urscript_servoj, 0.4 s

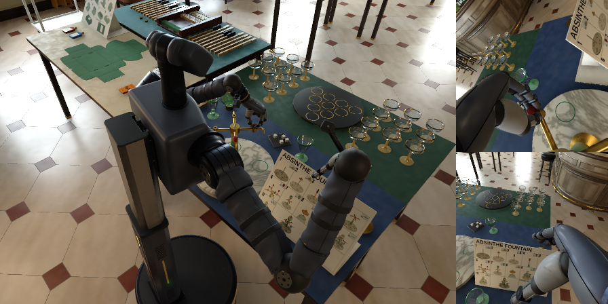R joints 0 68 58 119 107 -105 38, 330 -391 521, -1 50 -87, 100 0 -1, 96, tips 15 -12 123, 21 106 124, 4 106 125, -13 107 122, -28 104 102. L joints 37 33 -38 130 44 -94 27, 443 93 280, -2 0 -100, -82 57 2, 6, tips 16 -34 124, 23 -52 124, 5 -59 125, -10 -43 56, -22 -42 51. Torso joints 777. Base. Camera -269 -760 1193, 40 59 -70, 84 -55 2
servoj([0.0079, 1.1902, 1.0181, 2.0807, 1.8645, -1.8413, 0.6582]) # right
rq_move(0) # right
set_thumb([0.015, -0.012, 0.123]) # right
set_index([0.021, 0.106, 0.124]) # right
set_middle([0.004, 0.106, 0.125]) # right
set_ring([-0.013, 0.107, 0.122]) # right
set_little([-0.028, 0.104, 0.102]) # right
servoj([0.6539, 0.5787, -0.6676, 2.2704, 0.7683, -1.6424, 0.4647]) # left
rq_move(239) # left
set_thumb([0.016, -0.034, 0.124]) # left
set_index([0.023, -0.052, 0.124]) # left
set_middle([0.005, -0.059, 0.125]) # left
set_ring([-0.010, -0.043, 0.056]) # left
set_little([-0.022, -0.042, 0.051]) # left
set_torso([0.777])
set_base([0.000, 0.000, 0.0000])

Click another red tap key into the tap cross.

servoj([0.0078, 1.1887, 1.0183, 2.0804, 1.8635, -1.8420, 0.6568]) # right
servoj([0.6633, 0.5731, -0.6671, 2.2689, 0.7727, -1.6506, 0.4679]) # left
rq_move(255) # left
set_thumb([0.015, -0.050, 0.119]) # left
set_index([0.022, -0.048, 0.123]) # left
set_middle([0.005, -0.050, 0.122]) # left
set_ring([-0.010, -0.042, 0.056]) # left
set_little([-0.021, -0.041, 0.051]) # left
set_base([0.000, 0.000, 0.0002])
